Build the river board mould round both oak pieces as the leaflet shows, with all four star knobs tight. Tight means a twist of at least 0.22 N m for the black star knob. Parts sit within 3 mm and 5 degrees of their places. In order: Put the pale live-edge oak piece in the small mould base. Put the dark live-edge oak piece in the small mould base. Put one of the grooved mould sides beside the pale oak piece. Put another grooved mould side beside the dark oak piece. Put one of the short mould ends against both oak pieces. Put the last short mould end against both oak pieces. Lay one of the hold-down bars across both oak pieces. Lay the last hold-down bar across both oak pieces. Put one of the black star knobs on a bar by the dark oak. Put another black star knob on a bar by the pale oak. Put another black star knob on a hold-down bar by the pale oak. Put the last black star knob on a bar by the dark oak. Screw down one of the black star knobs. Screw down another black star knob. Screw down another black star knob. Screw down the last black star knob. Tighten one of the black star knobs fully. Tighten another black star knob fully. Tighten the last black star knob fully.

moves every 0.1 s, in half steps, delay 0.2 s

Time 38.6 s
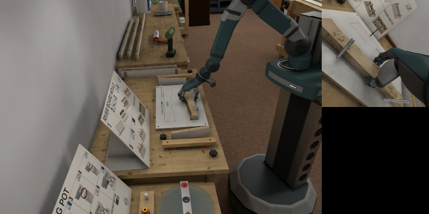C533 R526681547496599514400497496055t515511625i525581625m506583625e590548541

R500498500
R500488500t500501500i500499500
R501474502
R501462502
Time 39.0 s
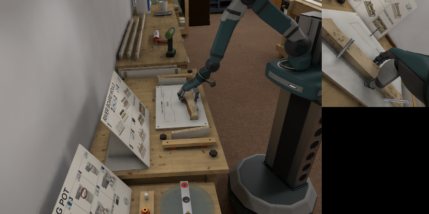C533 R526681547496599514400497496060t515509624i524584625m506584625e591548541

R500456500
R500462500
R500472500
R500484500
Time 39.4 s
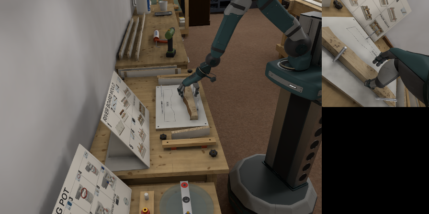C533 R526672547496599514400497496059t515510624i524583625m506584625e597542540

hold
hold
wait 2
R484500495500498500500t500504500i500496500m500495500
R463500490502494499500t500506500i500497500m500497500
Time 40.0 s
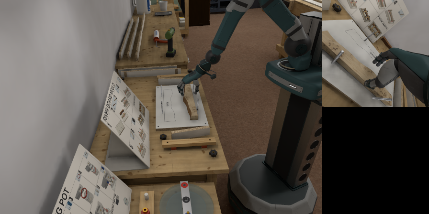C533 R526670547497599514400497496059t515510624i524583625m506584625e598541540

R441500484504490499500t500504500i500497500m500496500
R426500480506488501500t500508499i500496499m500496499
R415500478506486501500t500499500i500499500m500500501
R409500475504486499500t500499500m500500501
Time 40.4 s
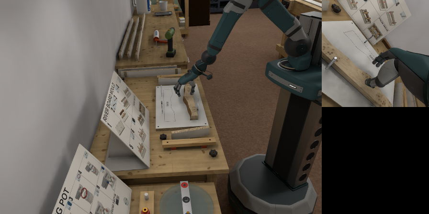C533 R517670545496599515400498490051t515514625i524580625m506580625e594545538

R418500476504488499500
R430498479506490501500
R447498485504492502500
R462500488503494500500
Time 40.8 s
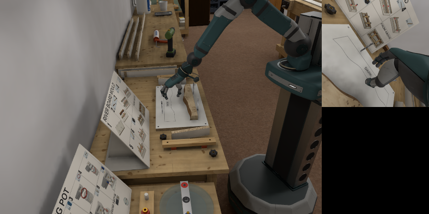C533 R499671541496598519402499481050t515515624i524579625m506580626e586552536

R481500494
hold
hold
hold
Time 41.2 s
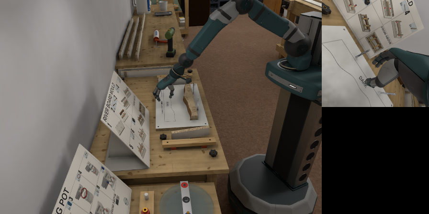C533 R492670539495598520403500477050t515515624i524579625m506580626e584555536

B501500500
B508500494
B521500482
B536499468
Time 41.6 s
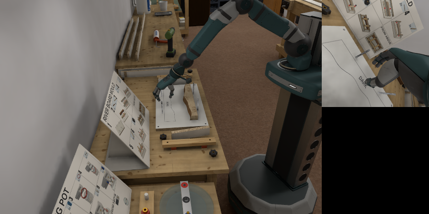C533 R492670539495598520403499478050t515515624i524579625m506580626e583555536

R494504502 B548498457
B556498451
B560497449
B559497449
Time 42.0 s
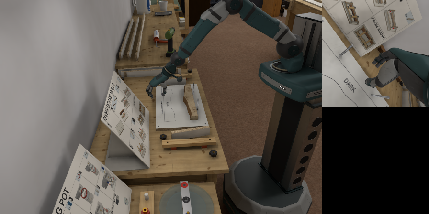C533 R478670551497598521401499488050t515515624i524579625m506580626e566555539

B553498455
R501500502 B543498464
B530499473
R503498500 B515499487
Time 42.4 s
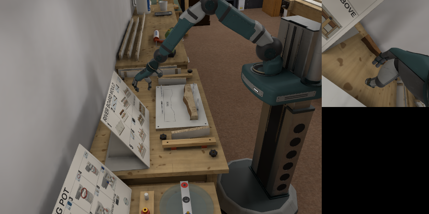C533 R458671570500598521400500502050t515515624i524579625m506580626e545555546

R503496498
R505496496
hold
hold
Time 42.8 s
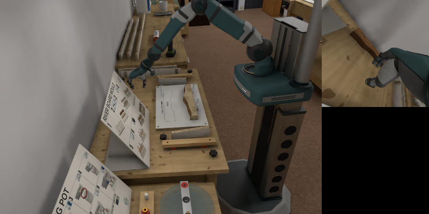C533 R455670576501598521400500505050t515515624i524579625m506580626e542555547

hold
hold
R482500503 B500500500
R458500506500498500500
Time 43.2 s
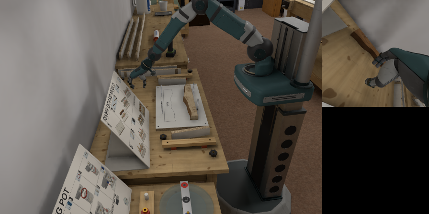C533 R455670576501598521400500505050t515515624i524579625m506580626e542555547

R431500511502496499500
R412500515502496499500
R403502517503496500500
R400504516503494500500
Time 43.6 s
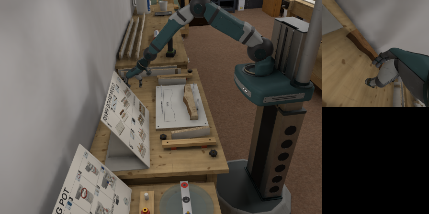C533 R444670578501598522400500503050t515515624i524579625m506580626e536564548

R406508514
R422514513501496502500
R447520509
R471522504501498502500
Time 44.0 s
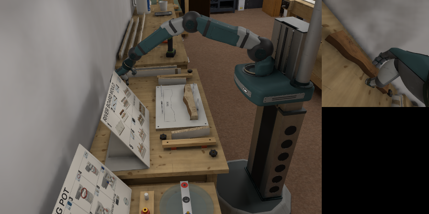C533 R424672581501597522400501500050t515515624i524579625m506580626e528584550

R488514501
R496506501
hold
hold
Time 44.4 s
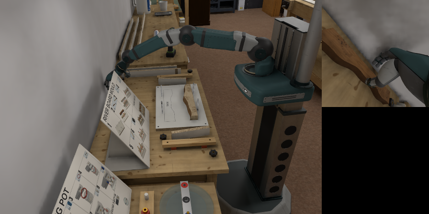C533 R418675582501597523400501499050t515515624i524579625m506580626e526592550

R498516501
R497532502
R498542501
R498538501
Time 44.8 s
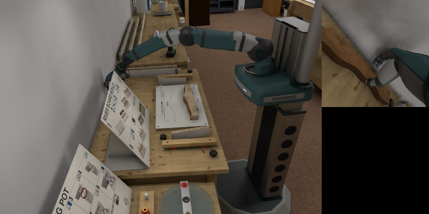C533 R418677582500597523400501499050t515515624i524579625m506580626e526595550

R500532500
R500526500
R500514500
hold
